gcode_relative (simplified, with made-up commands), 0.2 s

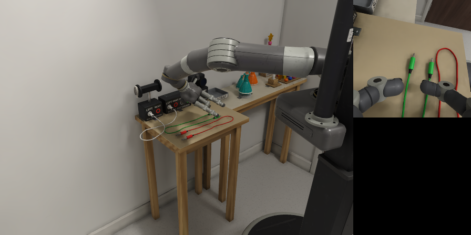R 586 273 65, 14 -63 -77, -92 -37 14, 24, tips 0 -25 158, 30 125 157, 0 22 160, -30 125 157. Camera -629 768 703, 85 -24 -47, -29 -96 -4

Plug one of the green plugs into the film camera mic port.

G91 G1 X0.0 Y-3.8 Z-2.9 A0.0 B0.0 C-0.5 S23.7
